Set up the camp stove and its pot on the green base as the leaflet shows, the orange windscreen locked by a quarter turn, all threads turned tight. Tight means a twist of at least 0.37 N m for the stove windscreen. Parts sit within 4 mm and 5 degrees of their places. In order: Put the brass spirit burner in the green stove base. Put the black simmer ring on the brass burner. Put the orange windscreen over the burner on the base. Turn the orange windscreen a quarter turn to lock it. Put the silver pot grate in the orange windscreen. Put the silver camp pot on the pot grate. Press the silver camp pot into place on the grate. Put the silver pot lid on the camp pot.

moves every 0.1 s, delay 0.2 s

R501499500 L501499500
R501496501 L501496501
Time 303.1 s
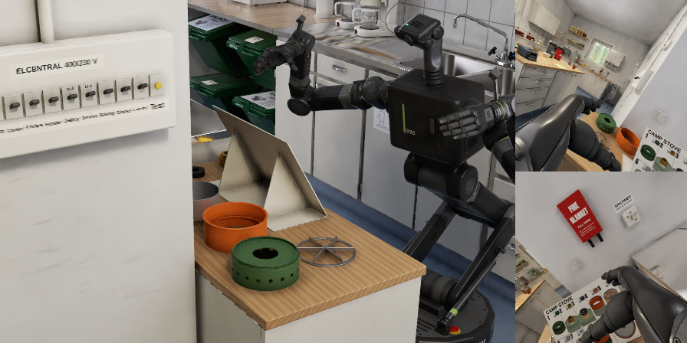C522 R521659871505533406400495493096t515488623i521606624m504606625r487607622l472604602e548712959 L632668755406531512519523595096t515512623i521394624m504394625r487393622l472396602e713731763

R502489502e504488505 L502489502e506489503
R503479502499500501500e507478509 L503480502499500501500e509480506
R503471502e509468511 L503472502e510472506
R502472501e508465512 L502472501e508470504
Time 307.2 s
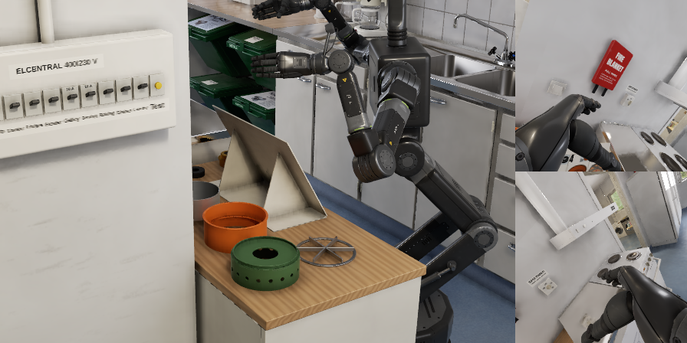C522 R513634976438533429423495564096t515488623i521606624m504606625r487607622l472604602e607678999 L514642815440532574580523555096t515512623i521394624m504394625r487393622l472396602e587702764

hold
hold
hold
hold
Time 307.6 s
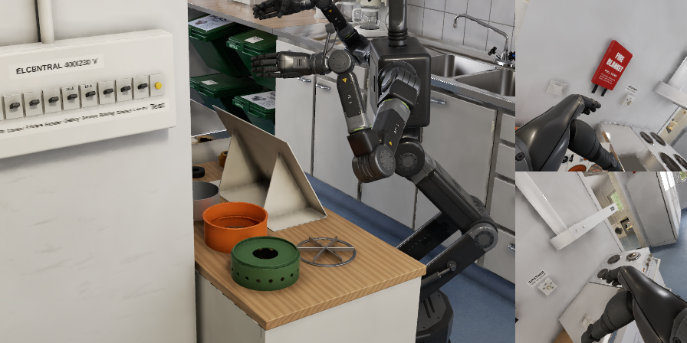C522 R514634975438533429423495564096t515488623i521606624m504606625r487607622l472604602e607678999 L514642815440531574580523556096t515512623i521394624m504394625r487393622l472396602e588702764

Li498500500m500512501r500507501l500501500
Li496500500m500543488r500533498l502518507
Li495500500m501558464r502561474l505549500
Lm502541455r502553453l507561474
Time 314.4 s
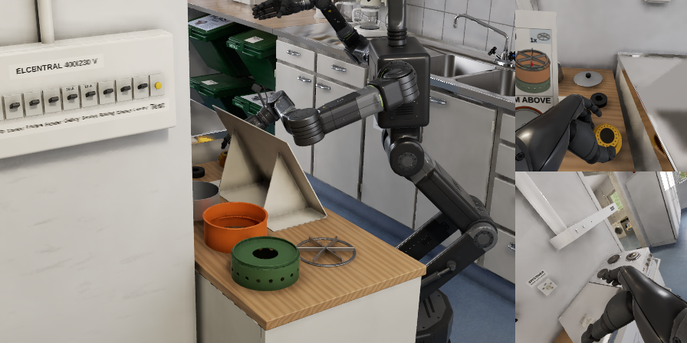C522 R514634976438533429423495564096t515488623i521606624m504606625r487607622l472604602e607678999 L483730879452578540564500576041t515492625i515415625m506456574r490460566l479461560e542689804

L496520502
L497514502i500502500
L499507501t500497500i500505500
L500502500
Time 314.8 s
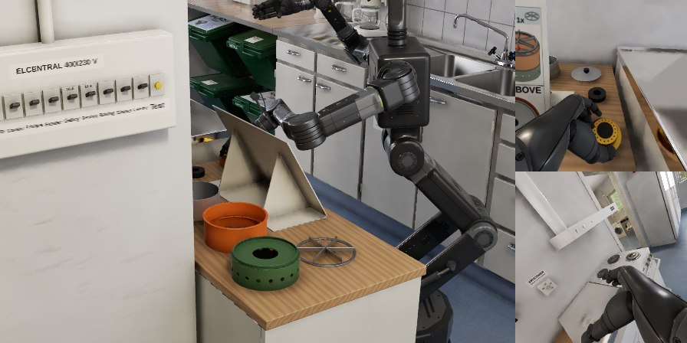C522 R513634976438533428423495564096t515488623i521606624m504606625r487607622l472604602e607678999 L481738881452578540564500576041t515492625i515416625m506456574r490460566l479461560e543693806

Li500505500
L501500499t500497500i500505500
Li500501500
Lt500497500i500499500
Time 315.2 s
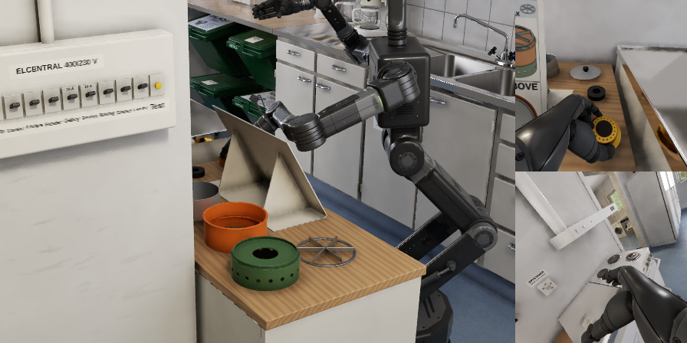C522 R514634976438533428423495564096t515488623i521606624m504606625r487607622l472604602e607678999 L481738881452578540564500576034t515488625i515421625m506456574r490460566l479461560e543694806

Lt500499500i500503500
Lt500493499i500509499m500500498r500500498l500500498
Lt501488498i501515498m500500497r500500497
Lt501486498m500500497r500500497l501500497
Lt501484498i502516498m500500497r500500497
L500494499m500500497r500500497l501499497
L500484499m500500497r500500497e496490500
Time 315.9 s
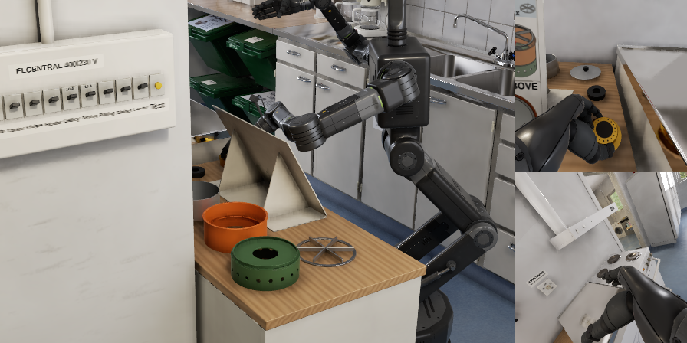C522 R514634976438533428423495564096t515488623i521606624m504606625r487607622l472604602e607678999 L481739881452578540564500576032t515486624i515423625m506456571r490460563l479461557e543694806

L500469499500499500500i501515497m500500497r500500497l500500498e493483499
L501454500500498500500m500500497r500500497l500500498e492478501
L501445500500497500500e491475503
L501439500500496500500m500500497r500499498l500499498e491472505
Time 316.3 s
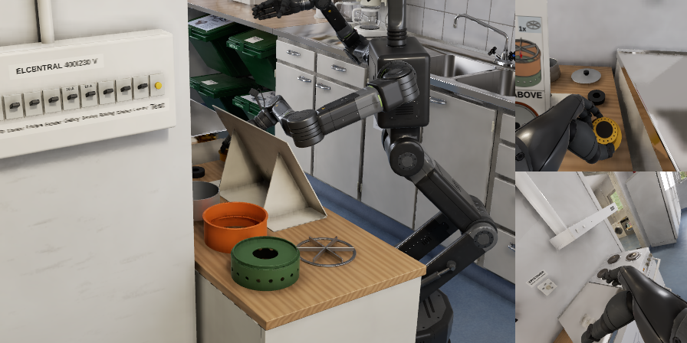C522 R513634976438533428423495564096t515488623i521606624m504606625r487607622l472604602e607678999 L481728881452579539563500577032t515487624i515424625m506456567r490460559l479460554e541688806

L501440499500496500500e491472507
L501437499500496500500e492470508
L502438496500495500500m500499499r499499499l500499499e493469507
L502438490500495500500e496469502
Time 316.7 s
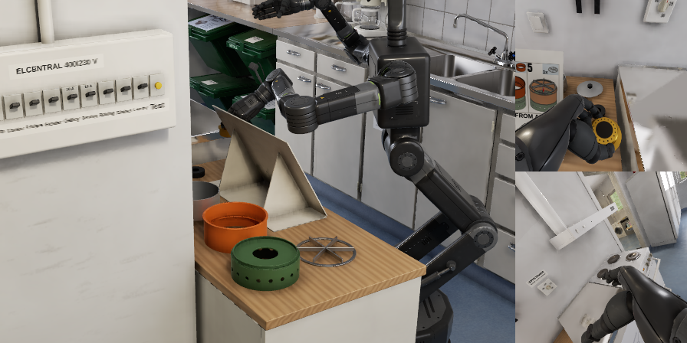C522 R513634976438533428423495564096t515488623i521606624m504606625r487607622l472604602e607678999 L481705881450579536559500581032t515487624i515424625m506456564r490459557l479459552e538677808

L504443482500495500500e499471496
L505447472500495500500r500498499e503472486
L507454462500495500500e508466475
L508463452500494500500e515461463
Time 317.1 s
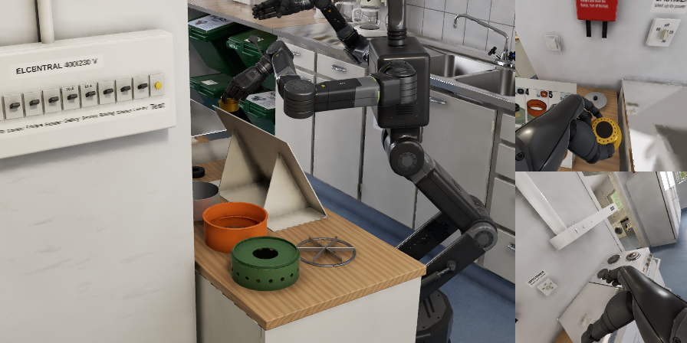C522 R513634976438533428423495564096t515488623i521606624m504606625r487607622l472604602e607678999 L482680873448579532553500585032t515487624i515424625m506455563r490457556l478458551e537665806

L509473447500495500500e521464458
L509481443500495500500e526475454
L510486442500496500500e528488455
L510490441500495500500e530496456
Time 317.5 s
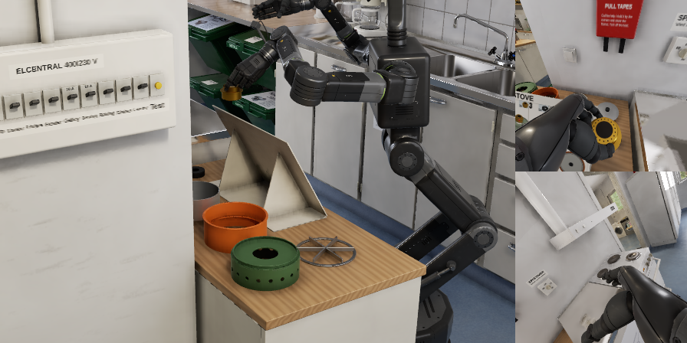C522 R514634976438533428423495564096t515488623i521606624m504606625r487607622l472604602e607678999 L485670855445578529547500588032t515487624i515424625m506455563r490457556l478458551e545652790

L510491440500496500500e532501459
L509491441500496500500e534503461
L510491440500496500500e536504464
L510492440500495500500e537505467
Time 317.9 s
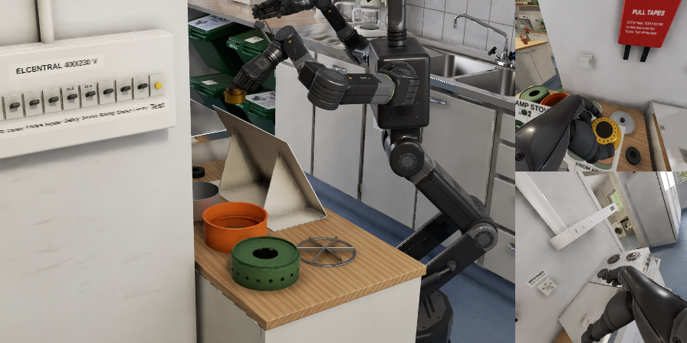C522 R514634976438533428423495564096t515488623i521606624m504606625r487607622l472604602e607678999 L489667831444578526542500591032t515487624i515424625m506455563r490457556l478458551e558652773

L510491440500495500500e538506469
L509491441500496500500e538506473
L509491441499496500500e539506476
L509491441499496500500
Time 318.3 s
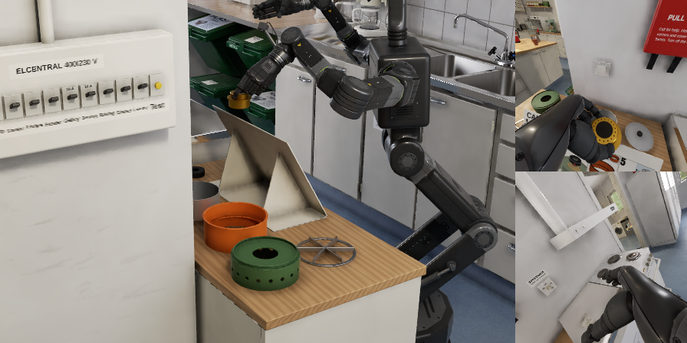C522 R514634975438533428423495564096t515488623i521606624m504606625r487607622l472604602e607678999 L493664807442578523537500593032t515487624i515424625m506455563r490457556l478458551e574654761

L510492441500495500500
L510492440500495500500
L509491442500496500500
L509491441500496500500
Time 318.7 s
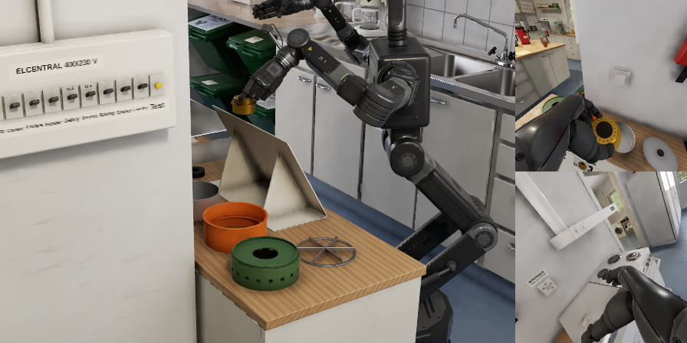C522 R514634975438533428423495564096t515488623i521606624m504606625r487607622l472604602e607678999 L497661783441578519531500595032t515487624i515424625m506455563r490457556l478458551e588657753

L509491441500495500500
L509492441500495500500
L509491442500495501500
L509491441499495501500
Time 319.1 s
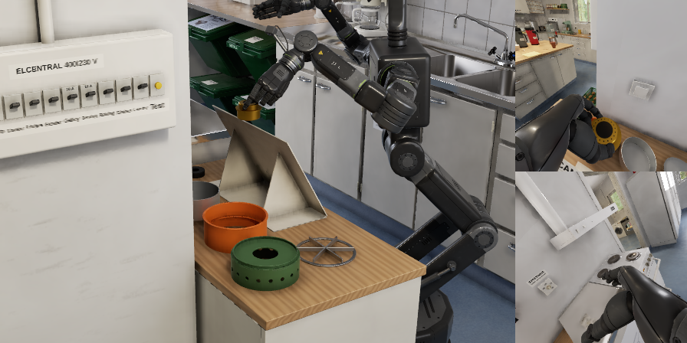C522 R514634975438533428423495564096t515488623i521606624m504606625r487607622l472604602e607678999 L500657760440579516526500597032t515487624i515424625m506455563r490457556l478458551e599659750

L509491442499496500500
L509491441500496500500t500484498
L509492441500495500500
L509492443500495500500
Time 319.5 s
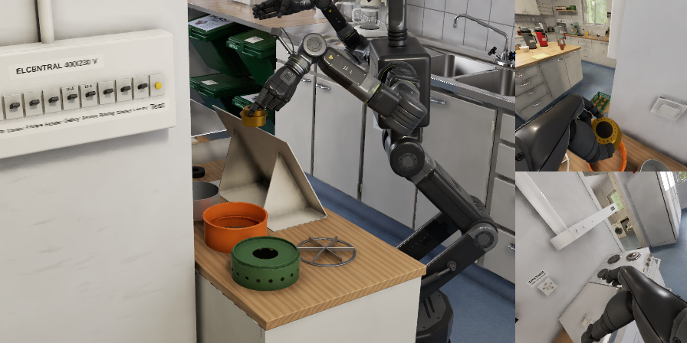C522 R514634975438533429423495564096t515488623i521606624m504606625r487607622l472604602e607678999 L505654733439579512519500598032t515487624i515424625m506455563r490457556l478458551e604660749

L508493443499495500500
L508494443499495501500
L508501443499495501500
L508511445500494501500
